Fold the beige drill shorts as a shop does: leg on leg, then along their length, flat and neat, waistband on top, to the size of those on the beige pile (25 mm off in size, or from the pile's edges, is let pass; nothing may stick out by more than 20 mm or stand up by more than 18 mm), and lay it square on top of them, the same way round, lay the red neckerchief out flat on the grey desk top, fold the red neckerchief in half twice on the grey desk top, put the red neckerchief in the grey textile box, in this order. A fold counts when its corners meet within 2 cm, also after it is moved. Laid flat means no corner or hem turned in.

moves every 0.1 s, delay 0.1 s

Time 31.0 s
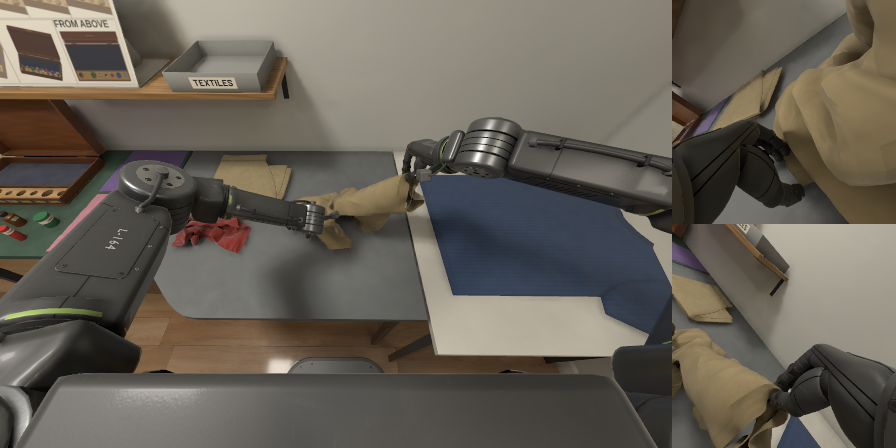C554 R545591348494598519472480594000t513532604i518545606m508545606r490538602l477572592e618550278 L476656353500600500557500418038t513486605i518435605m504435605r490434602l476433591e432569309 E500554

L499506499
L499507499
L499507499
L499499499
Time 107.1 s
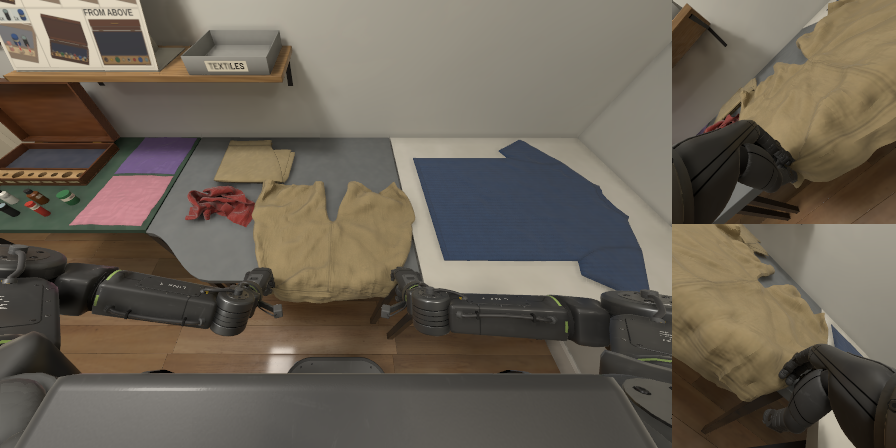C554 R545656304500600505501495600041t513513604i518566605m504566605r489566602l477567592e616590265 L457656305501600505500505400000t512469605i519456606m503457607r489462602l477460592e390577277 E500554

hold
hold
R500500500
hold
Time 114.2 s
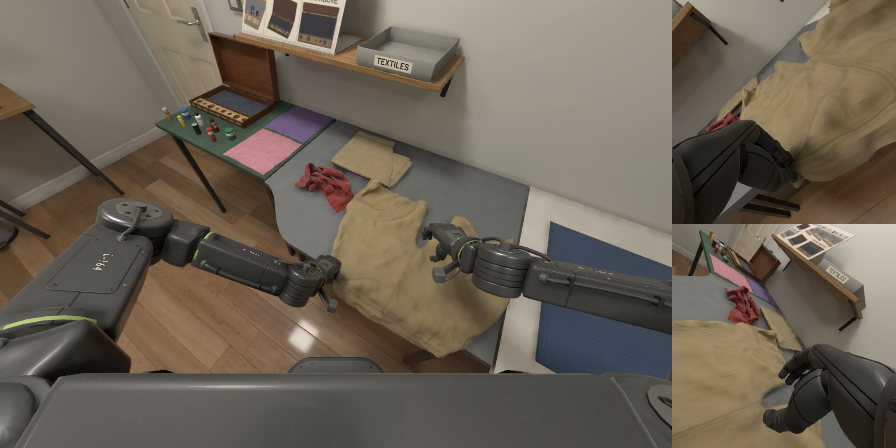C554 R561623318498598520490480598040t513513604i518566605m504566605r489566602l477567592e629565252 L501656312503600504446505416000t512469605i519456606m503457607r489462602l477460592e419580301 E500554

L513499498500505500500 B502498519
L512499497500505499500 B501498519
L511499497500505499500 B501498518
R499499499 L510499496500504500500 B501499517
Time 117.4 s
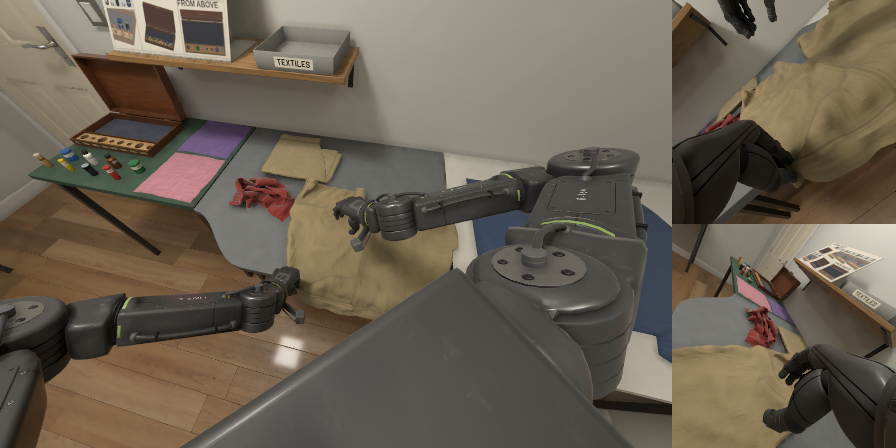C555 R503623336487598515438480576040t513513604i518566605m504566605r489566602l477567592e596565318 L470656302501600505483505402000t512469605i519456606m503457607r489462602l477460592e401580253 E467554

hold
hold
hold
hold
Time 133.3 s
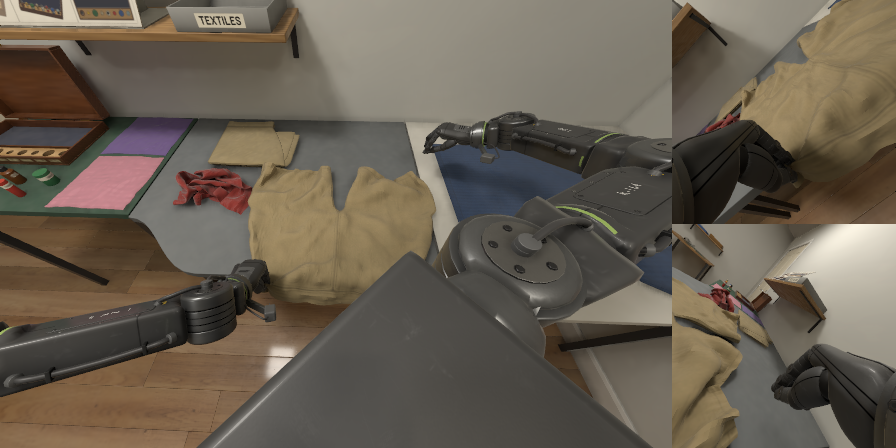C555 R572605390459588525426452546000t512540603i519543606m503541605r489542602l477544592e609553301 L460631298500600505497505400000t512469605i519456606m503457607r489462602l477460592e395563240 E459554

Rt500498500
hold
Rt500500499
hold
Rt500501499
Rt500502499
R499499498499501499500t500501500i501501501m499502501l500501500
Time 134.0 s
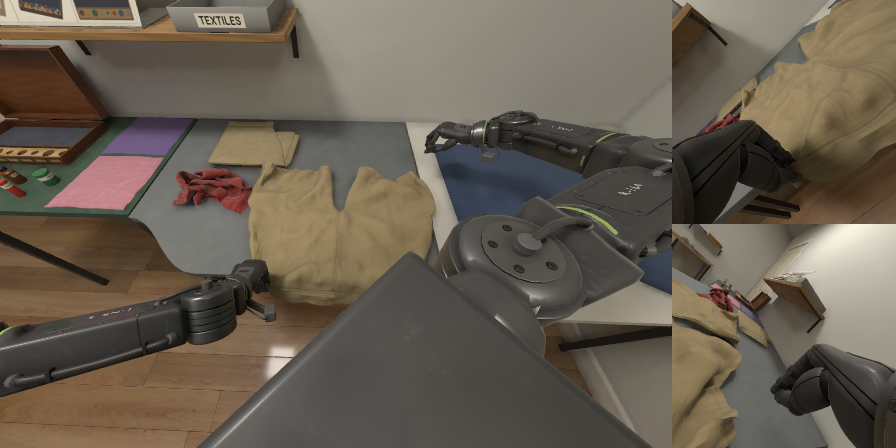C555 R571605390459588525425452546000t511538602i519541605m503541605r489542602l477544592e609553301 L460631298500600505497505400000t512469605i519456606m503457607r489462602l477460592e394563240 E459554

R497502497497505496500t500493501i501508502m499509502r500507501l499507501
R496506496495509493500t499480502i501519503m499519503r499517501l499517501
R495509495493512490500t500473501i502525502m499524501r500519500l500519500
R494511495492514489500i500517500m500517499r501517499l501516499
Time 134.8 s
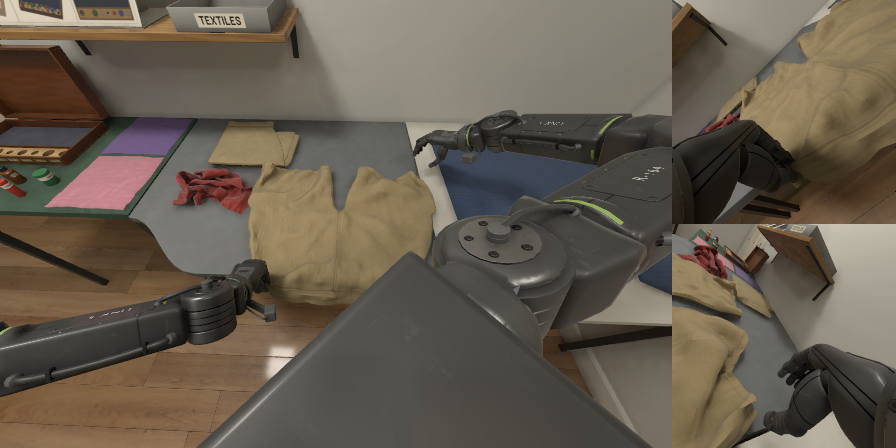C555 R569612388482597517433475570044t511511604i519568606m503567606r489567602l477568592e608543300 L460631298500600505497505400000t512469605i519456606m503457607r489462602l477460592e395563240 E459554

R496518497491513492500t501501501
R497519497491512492500
R497520498492510493500i500499500m500499500
R497520498493509495500
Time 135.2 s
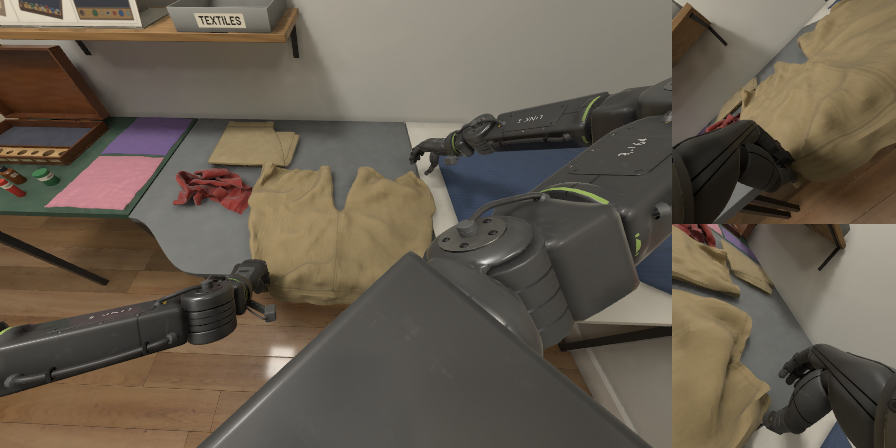C555 R568620387495600507444492582043t512511604i518567605m503567606r489567602l477569592e601533309 L460631298500600505497505400000t512469605i519456606m503457607r489462602l477460592e395563240 E459554

R498519498494508496500
R499517498495506497500
R500510498496504498500
R500504498
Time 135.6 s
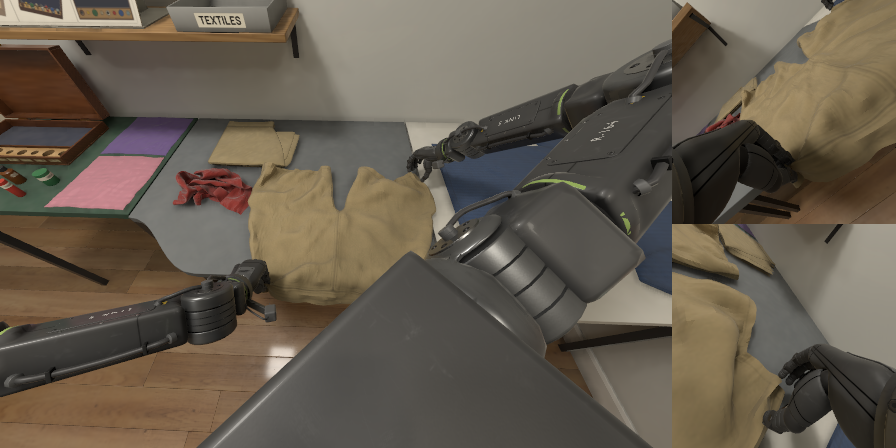C555 R568626386499600501450499587042t512512605i518566605m503566606r489567602l477569592e597531314 L460631297500600505497505400000t512469605i519456606m503457607r489462602l477460592e395563240 E459554

hold
hold
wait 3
R501499499
R501499500
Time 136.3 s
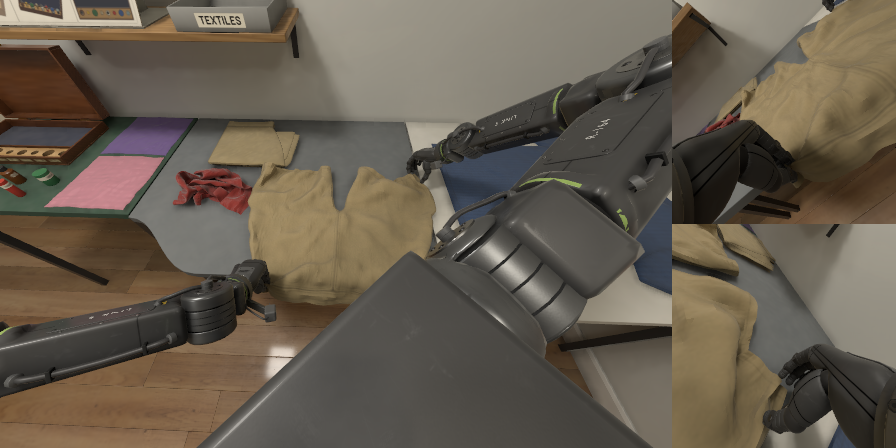C555 R568627386500600499451501587042t512512605i518566605m503566606r489567602l477569592e596531316 L460631297500600505497505400000t512469605i519456606m503457607r489462602l477460592e395563240 E459554

hold
R500499499
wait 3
R500502499
R500504499
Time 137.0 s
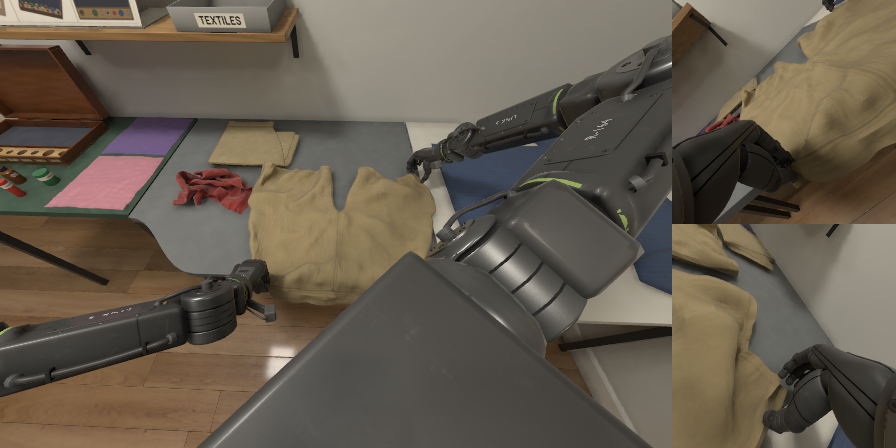C555 R568627386500600499451501587042t512512605i518566605m503566606r489567602l477569592e596531316 L460631297500600505497505400000t512469605i519456606m503457607r489462602l477460592e395563240 E459554

R500506499
R500506499
R500506499
R500506498
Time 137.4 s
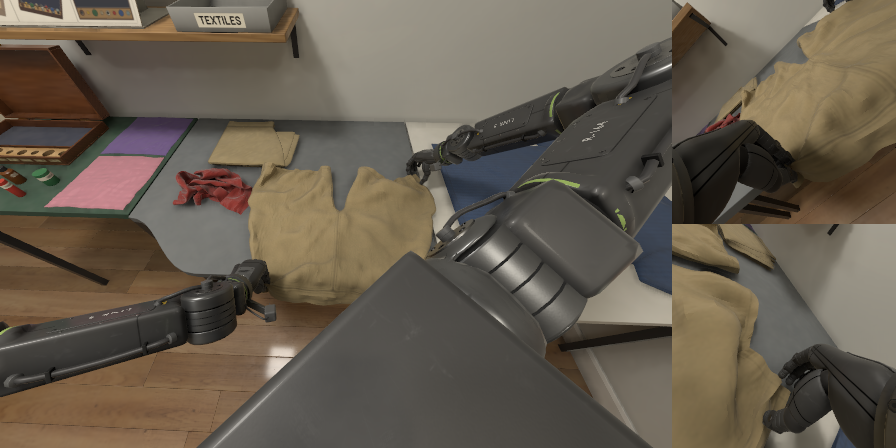C555 R568629386500600499451501587042t512512605i518566605m503566606r489567602l477569592e596533316 L460631297500600505497505400000t512469605i519456606m503457607r489462602l477460592e395563240 E459554

R500506499
R500506499
R500506499
R500506498
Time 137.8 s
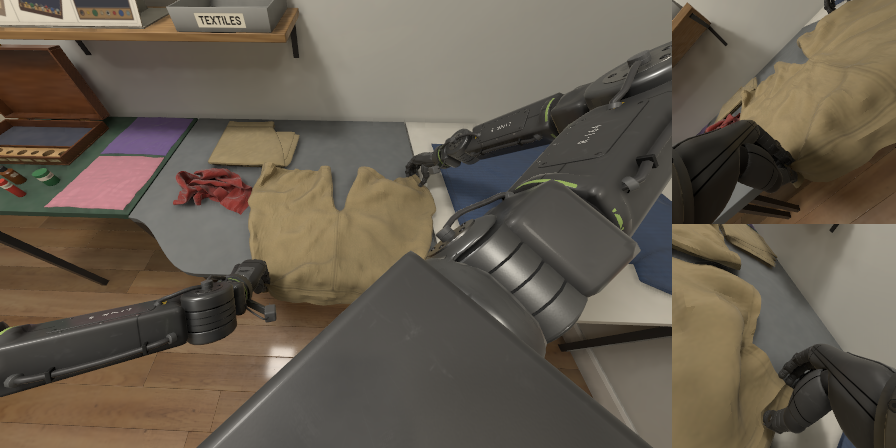C555 R568631386500600499451501587042t512512605i518566605m503566606r489567602l477569592e596535317 L460631297500600505497505400000t512469605i519456606m503457607r489462602l477460592e395563240 E459554

R500506498
R500507498t501500500
R500499499
Ri500501500
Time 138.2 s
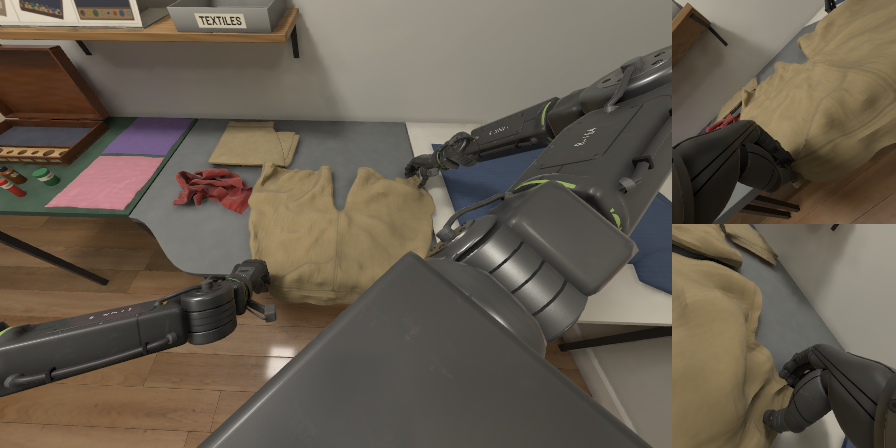C554 R568633387500600500451500587041t512512604i518566605m503566606r489567602l477569592e596536318 L460631298500600505497505400000t512469605i519456606m503457607r489462602l477460592e395563240 E459554

hold
hold
hold
hold
Rm500499499r500499500l500501500
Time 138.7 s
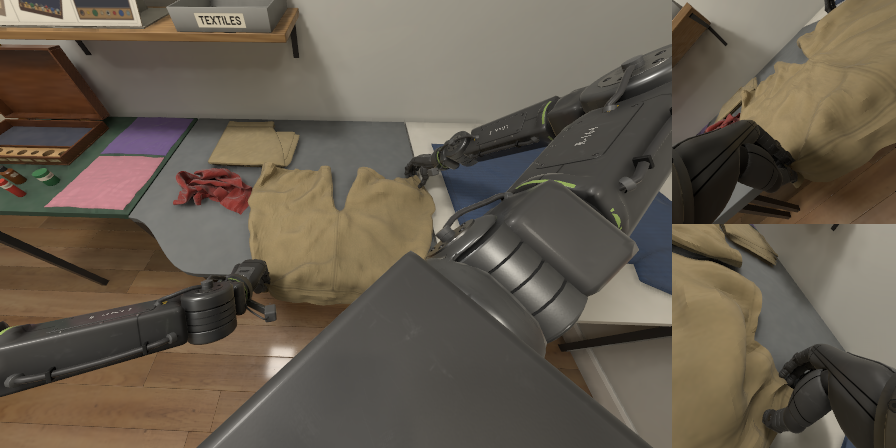C555 R568633386500600499451501587042t513512604i518567605m503566606r489567602l477569592e596536317 L460631298500600505497505400000t512469605i519456606m503457607r489462602l477460592e395563240 E459554

R500500499t500505500i500495500m500494499r500495500l500496500
R500501499m500495500
Ri500495500m500496500r500495500
Rt500505500i500495500m500495500r500495500l500496500
R500501499m500495500r500495500
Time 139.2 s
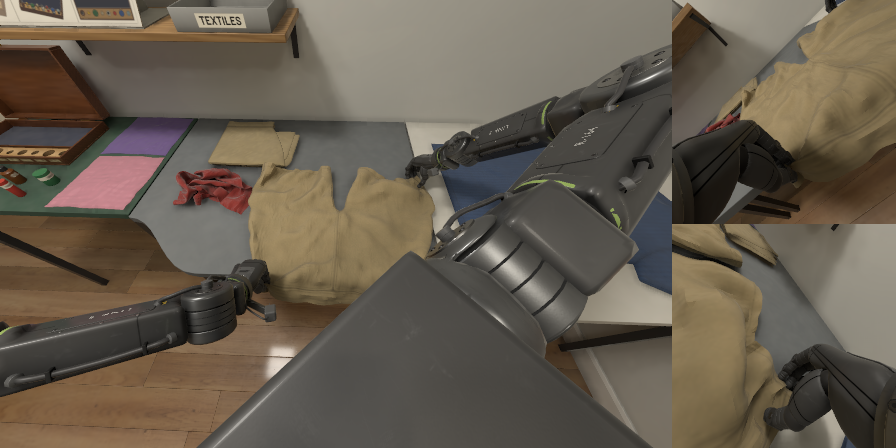C555 R568633387500600499451501587034t513514605i518562605m503561605r489561602l476565592e596536318 L460631298500600505497505400000t512469605i519456606m503457607r489462602l477460592e395563240 E459554

R500502499t500505500i500495500m500495500r500495500l500496500
Rt500506500i500496500m500495500r500495500l500496500
Ri500496500m500495500r500495500l500496500
Rt500507500i500495500m500495500r500494500l501495500
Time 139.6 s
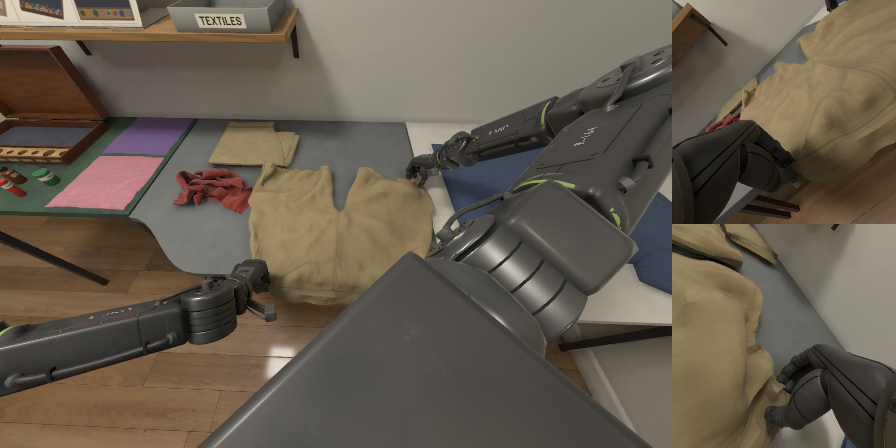C554 R568633387500600499451501587026t512517605i518557605m503554605r489555602l476559592e596536318 L460631298500600505497505400000t512469605i519456606m503457607r489462602l477460592e395563240 E459554

R500501499t500507499i500495500m500495500r500494500l501494500
Rt500508499i500495500m500495500r500494500l500494500
R500502499501500500500t500507500i500495500m500495500r500494500l500494500
Rt501506500i500495500m500495500r500494500l500494500
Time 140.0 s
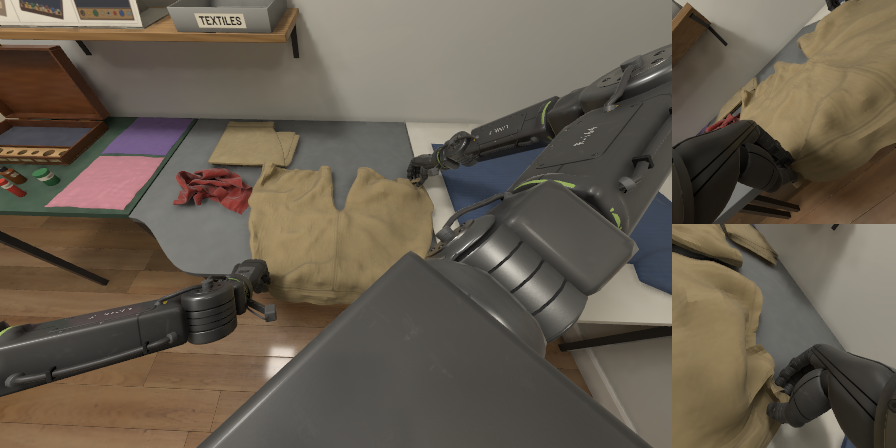C555 R568633386500600499451501587015t512522605i518551605m503548606r489547603l477552592e596536318 L460631298500600505497505400000t512469605i519456606m503457607r489462602l477460592e395563240 E459554

Rt501502500i500494500m500494500r500494499l500494500
Ri500494499m500494499r500494499l500494500
Ri500493499m500493499r500495500l500494500
R499501499i500494499m500494499l500494499
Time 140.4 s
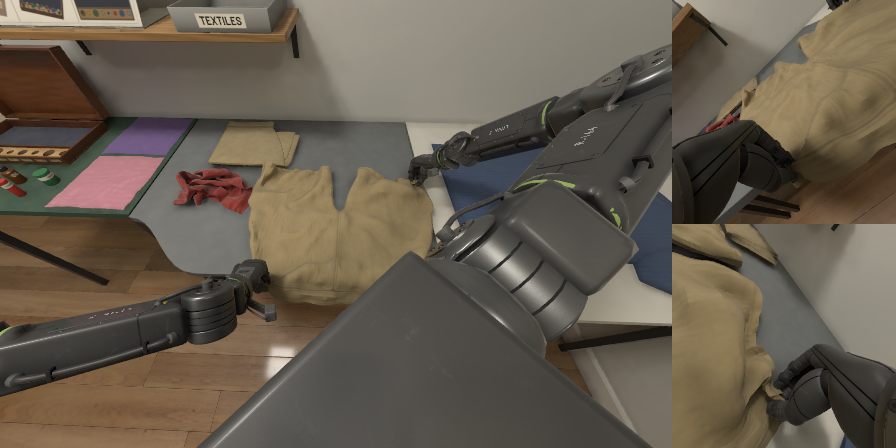C555 R568633387500600500451500587010t513521605i518546606m503542606r489540602l476544592e596536318 L460631298500600505497505400000t512469605i519456606m503457607r489462602l477460592e395563240 E459554

Ri500494499
R500502499i499494498
Rt500508498i499498499
Rt501522494i499492497m501495498
Rt503533487i498486493m502492495
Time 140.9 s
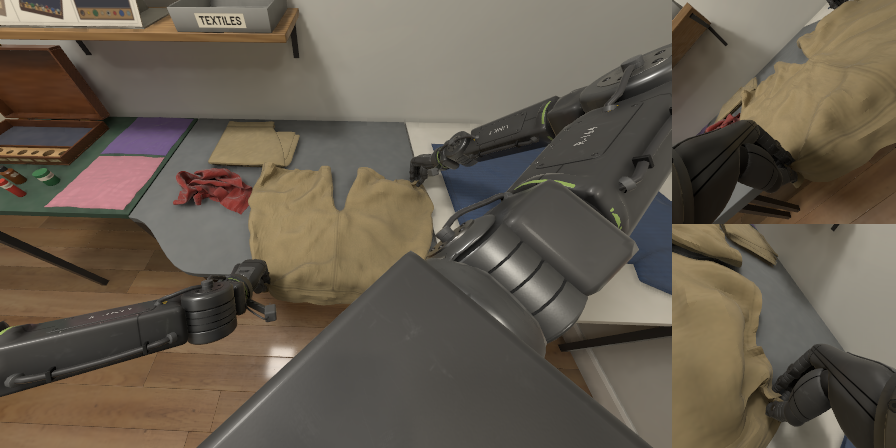C555 R568633387500600500451500587007t513521605i518542605m503539605r489539603l476540591e596536318 L460631298500600505497505400000t512469605i519456606m503457607r489462602l477460592e395563240 E459554

R500501499t504538482i498481490m502490494
hold
Ri497481490
R500502499t504535482i498480490
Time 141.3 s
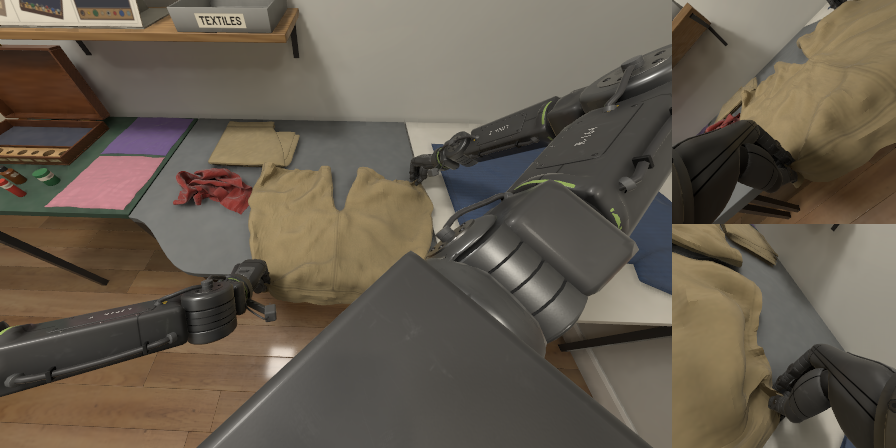C555 R568633387500600500451500587000t514527604i518542605m503538605r489538603l476540591e596536318 L460631298500600505497505400000t512469605i519456606m503457607r489462602l477460592e395563240 E459554

hold
Ri498479489
hold
R500501499
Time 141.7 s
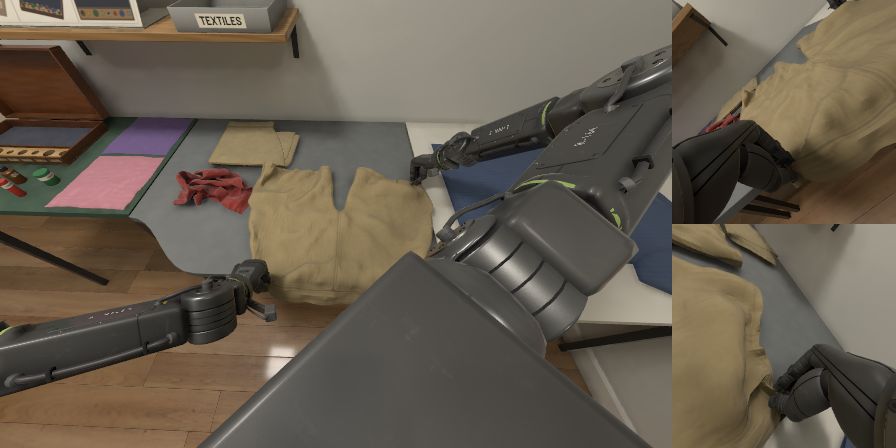C555 R568633387500600500451500587000t514528604i518542606m503539606r489538603l476540591e596536318 L460631298500600505497505400000t512469605i519456606m503457607r489462602l477460592e395563240 E459554

hold
R500502499
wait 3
R500494499
R500486499
R500478500
R499473499
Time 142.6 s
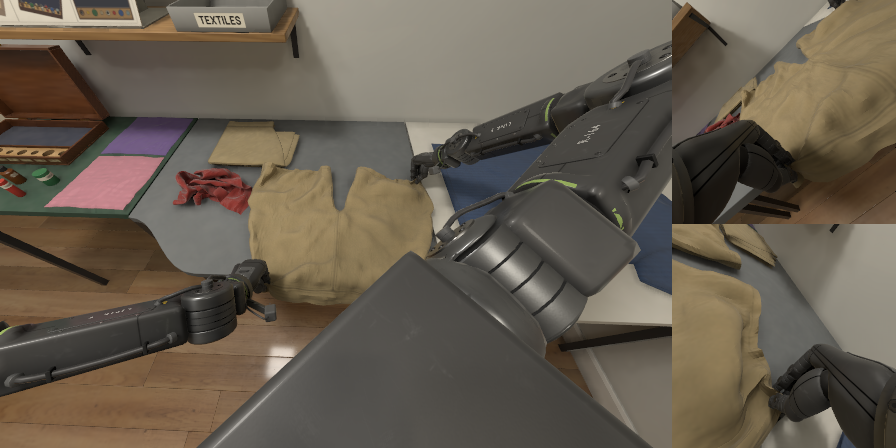C555 R568629386500600500451500587000t514528604i518543606m503539606r489538603l476540591e596533316 L460631297500600505497505400000t512469605i519456606m503457607r489462602l477460592e395563240 E459554

R500470500501501501500
R500469500502502501500
R502468501504505502500
R502469501505507502500
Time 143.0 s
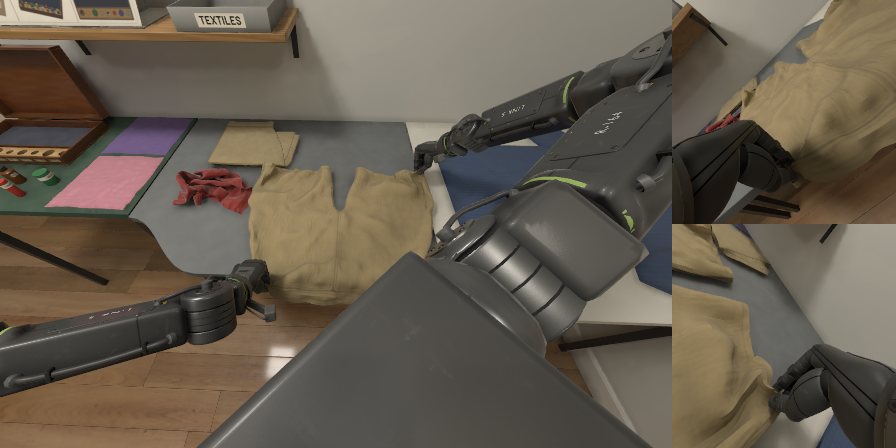C555 R568619387499600502453498588000t514528604i518543606m503539606r489538603l476540591e595525313 L460631297500600505497505400000t512469605i519456606m503457607r489462602l477460592e395563240 E459554

R502470501506508503500
R502471501506509503500
R503473502507510503500
R503476502507510503500
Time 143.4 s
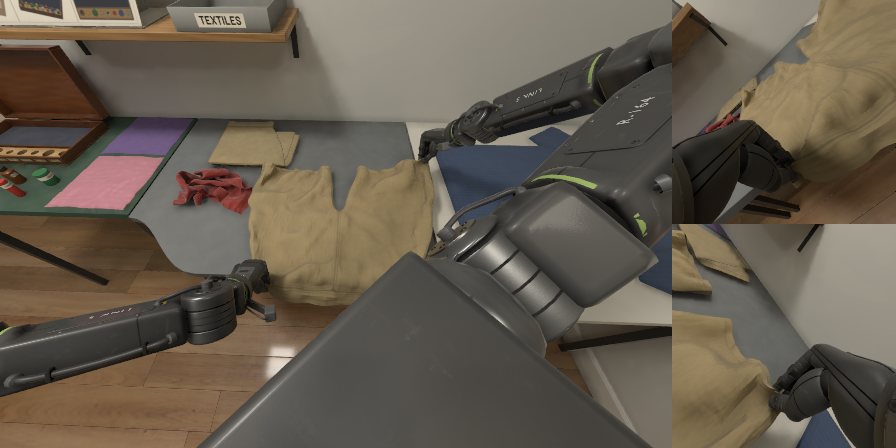C555 R569609388496599510463490592000t514528604i518543606m503539606r489538603l476540591e594518309 L460631298500600505497505400000t512469605i519456606m503457607r489462602l477460592e395563240 E459554

R502485501505507502500
hold
hold
R500499499
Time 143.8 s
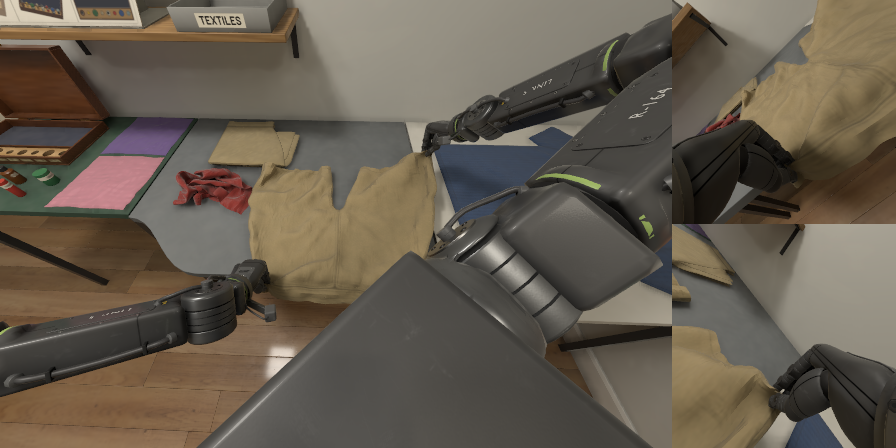C555 R569605389496599514469485594000t514528604i518543606m503539606r489538603l476540591e594515308 L460631298500600505497505400000t512469605i519456606m503457607r489462602l477460592e395563240 E459554

hold
hold
hold
hold
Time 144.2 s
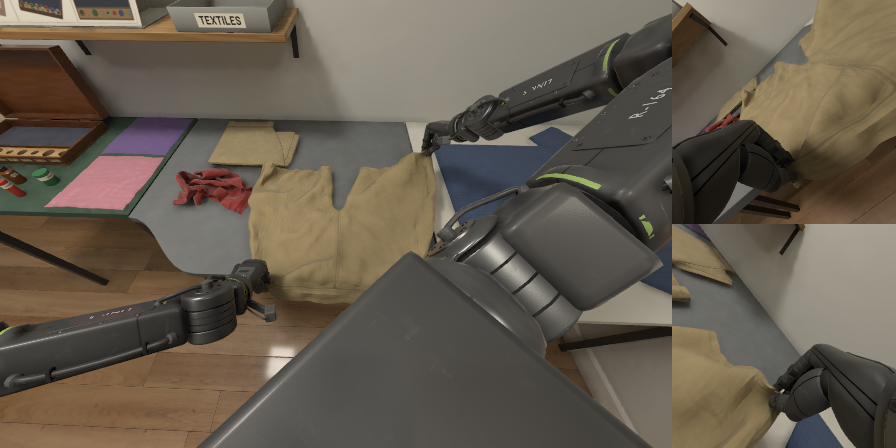C555 R569605389496599514469485594000t514528604i518543606m503539606r489538603l476540591e594515308 L460631298500600505497505400000t512469605i519456606m503457607r489462602l477460592e395563240 E459554

hold
R504502501500502500500
R507506502500504500500
R510510504500505500500
R511513504500506500500
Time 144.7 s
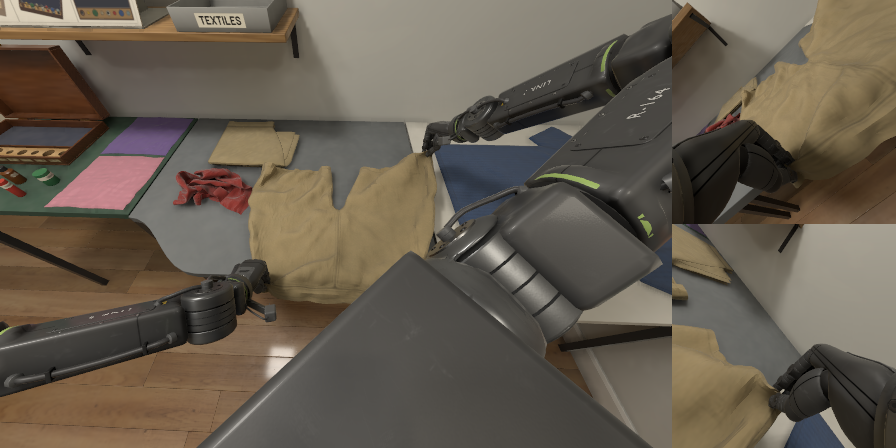C555 R571606389496599514471485595000t514528604i518543606m503539606r489538603l476540591e594516308 L460631298500600505497505400000t512469605i519456606m503457607r489462602l477460592e395563240 E459554

R512514504501506500500
R513515504501506500500
R512515504501506500500
R512516504500506500500
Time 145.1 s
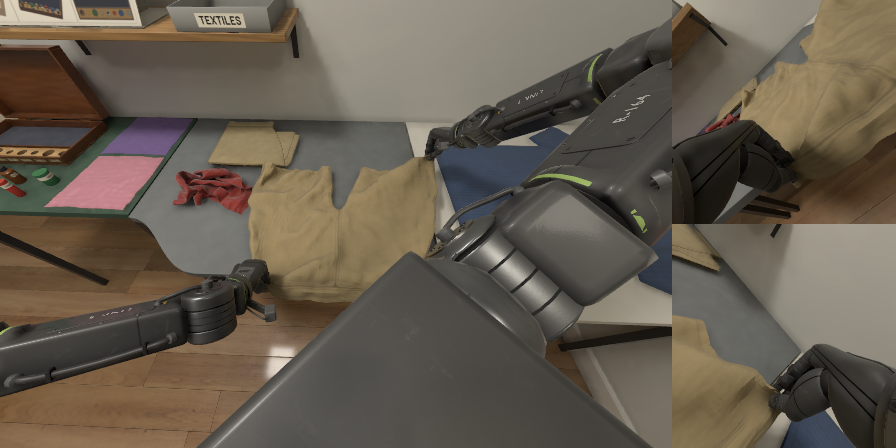C555 R575612391497599515479485596000t514528604i518543606m503539606r489538603l476540591e594520311 L460631298500600505497505400000t512469605i519456606m503457607r489462602l477460592e395563240 E459554

R512517502500506500500
R512518501500506500500
R511518501499506499500
R510518501498506499500
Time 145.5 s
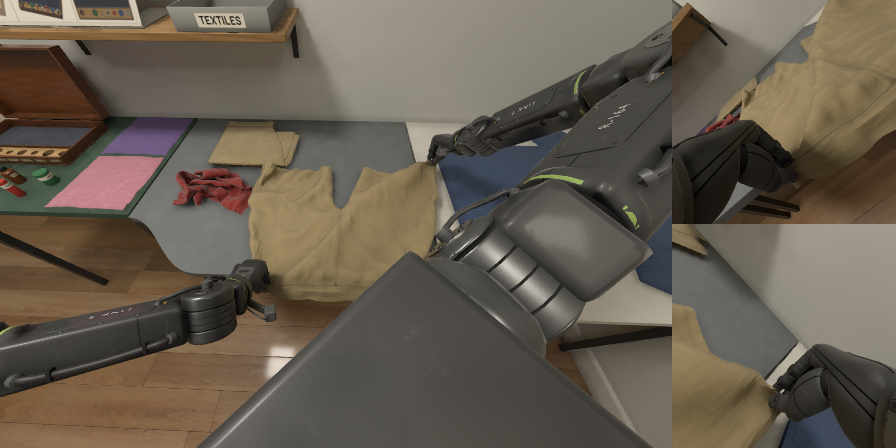C555 R579618393497599515486485598000t514528604i518543606m503539606r489538603l476540591e595525314 L460631298500600505497505400000t512469605i519456606m503457607r489462602l477460592e395563240 E459554

R509517501498505499500
R508517500498504500500
R508515500498504500500
R507514499498504499500
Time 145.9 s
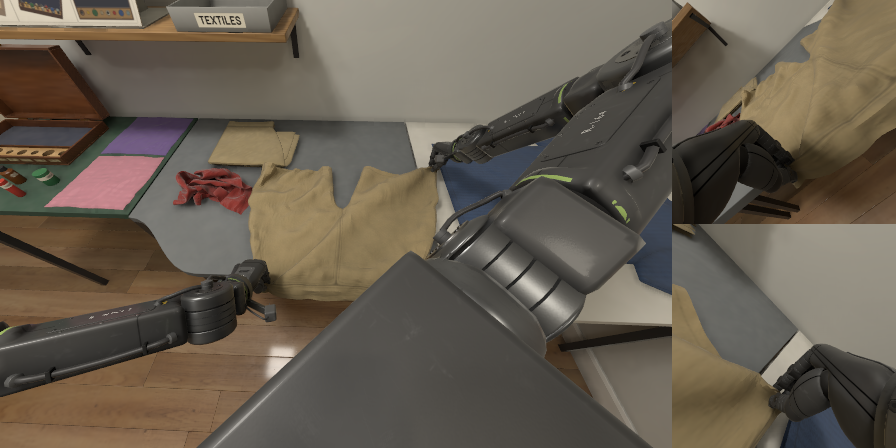C555 R582624393499599512491488599000t514528604i518543606m503539606r489538603l476540591e594528316 L460631297500600505497505400000t512469605i519456606m503457607r489462602l477460592e395563240 E459554

R505509499
R502504499
R500500499500500500500
hold
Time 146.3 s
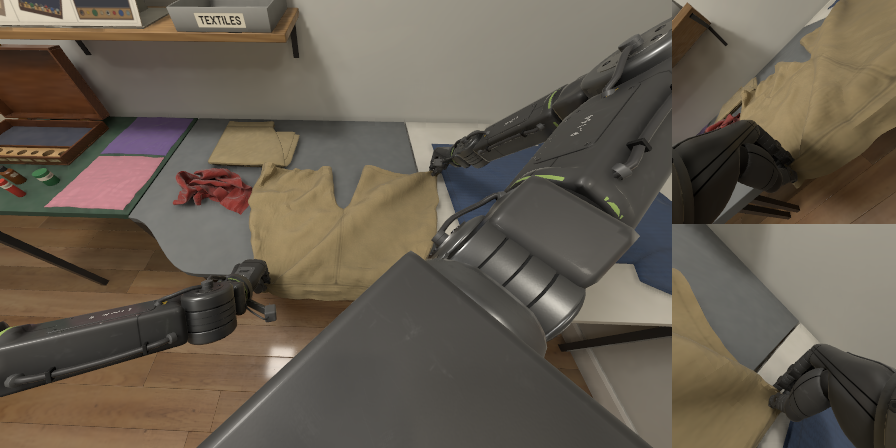C555 R584628393499599510494490599000t514528604i518543606m503539606r489538603l476540591e593530318 L460631298500600505497505400000t512469605i519456606m503457607r489462602l477460592e395563240 E459554

hold
R499500499499500500500
R498501499497500500500
R497502499496500500500
R497503498496500500500
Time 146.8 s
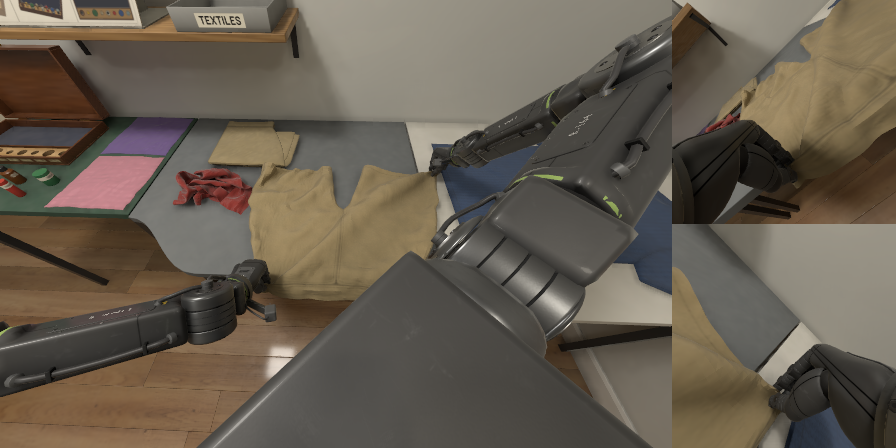C555 R583629393499600509494491599000t514528604i518543606m503539606r489538603l476540591e592530319 L460631298500600505497505400000t512469605i519456606m503457607r489462602l477460592e395563240 E459554

hold
hold
hold
Rt503534483
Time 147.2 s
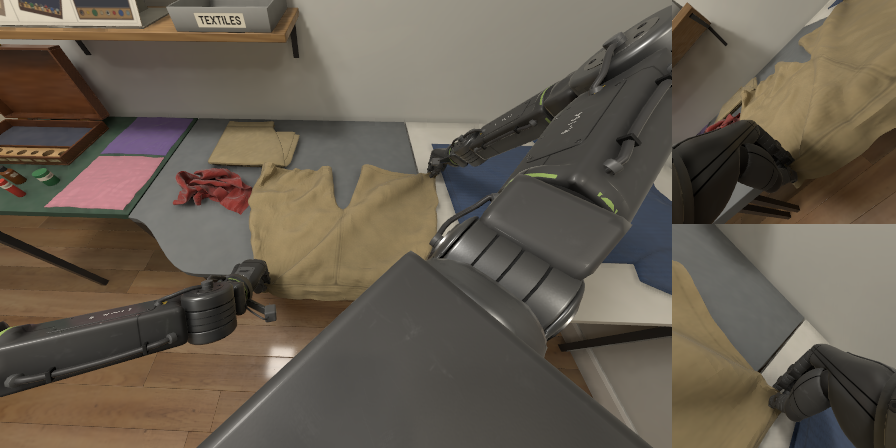C555 R583630393499600505494495600000t514528604i518543606m503539606r489538603l476540591e591529321 L460631297500600505497505400000t512469605i519456606m503457607r489462602l477460592e395563240 E459554

Rt502524490i499489495m501498497r499507501l498506502
R500499499t499502499i500509501m500513501r498518501l498519502
Rt498485501i500520500m500521500r499527501l500524501
Rt498480500i499519499m501522499r501521500
Rt499481499i499516498r502510498
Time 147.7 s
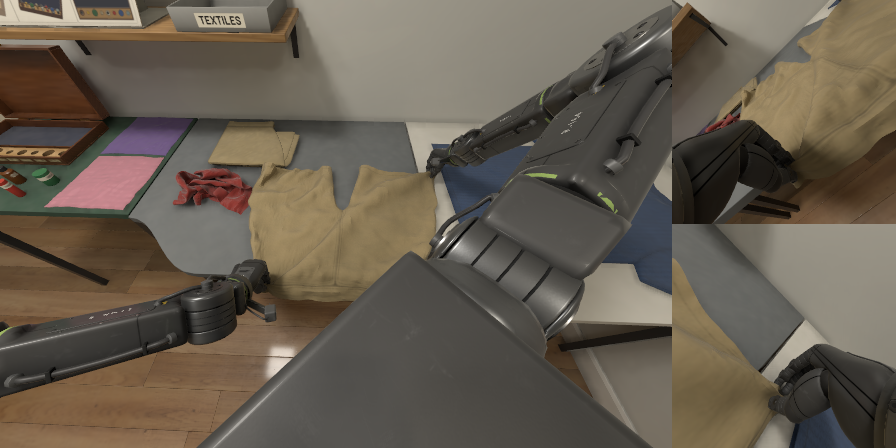C555 R583630393499600505494495600021t513522605i518556606m503555606r488560604l475560593e591529321 L460631297500600505497505400000t512469605i519456606m503457607r489462602l477460592e395563240 E459554

Rt500493499i500507499m500508499r501504498l502506498
Rt500499500m500503500
Rl501503499
hold
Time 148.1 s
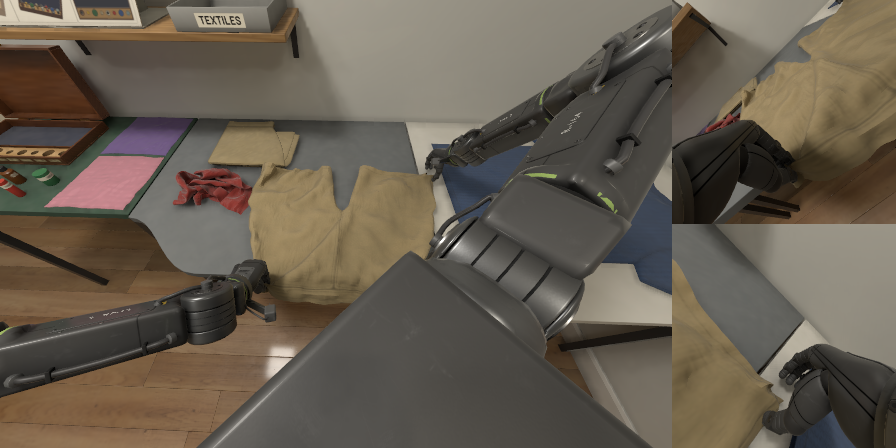C555 R583630393499600505494495600043t512511604i518567605m503567605r489567602l477568591e591530321 L460631297500600505497505400000t512469605i519456606m503457607r489462602l477460592e395563240 E459554

hold
hold
hold
hold
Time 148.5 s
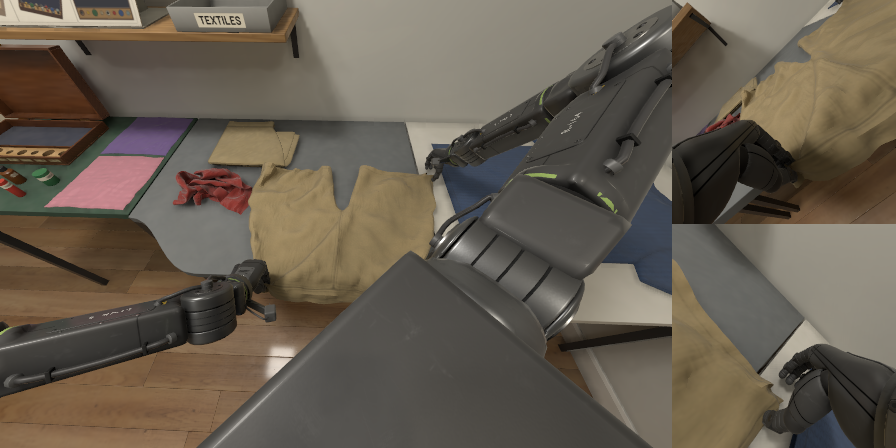C555 R583630393499600505494495600042t512512604i518567605m504567605r489567602l477569592e591530321 L460631297500600505497505400000t512469605i519456606m503457607r489462602l477460592e395563240 E459554

hold
hold
hold
hold
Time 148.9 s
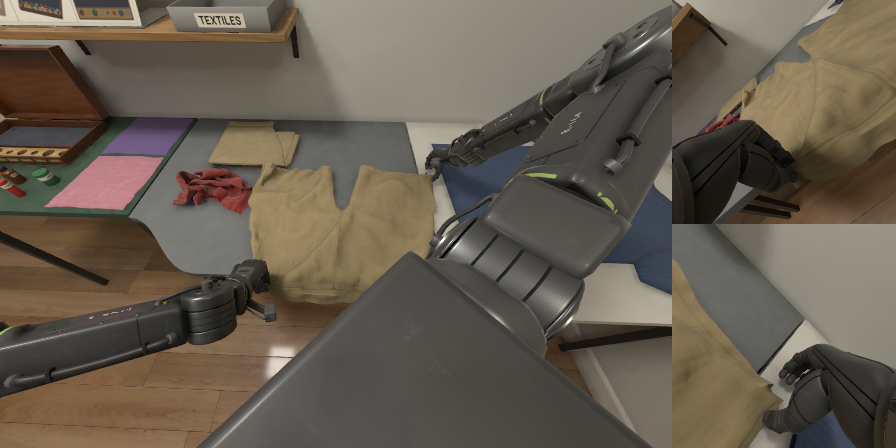C555 R583630393499600505494495600042t512512604i518567605m504567605r489567602l477569592e591530321 L460631297500600505497505400000t512469605i519456606m503457607r489462602l477460592e395563240 E459554

R500488499501497500500
R501477498503494500500
R501468498504492500500
R501466497504492500500
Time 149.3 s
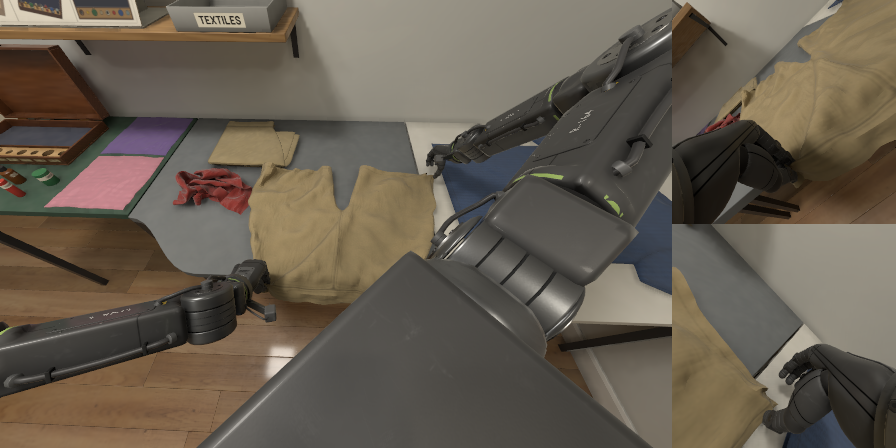C555 R583625393499600507490493599042t512512604i518567605m504567605r489567602l477569592e592528319 L460631297500600505497505400000t512469605i519456606m503457607r489462602l477460592e395563240 E459554

R498466497504492500500
R494467496503491501500
R487468495503490501500
R481469494503491501500
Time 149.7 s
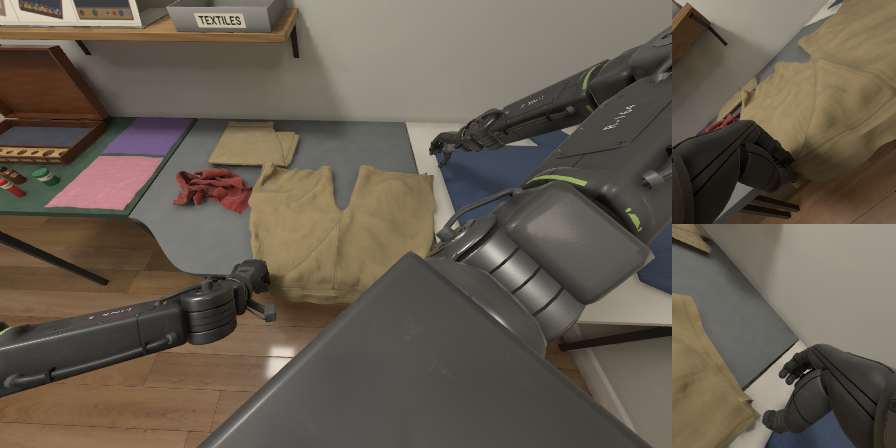C555 R581612392497599512478488597042t512512604i518567605m504567605r489567602l477569592e596522310 L460631297500600505497505400000t512469605i519456606m503457607r489462602l477460592e395563240 E459554

R474471493502491500500
R470473492502492500500
R468477492501492501500
R470482492501493501500
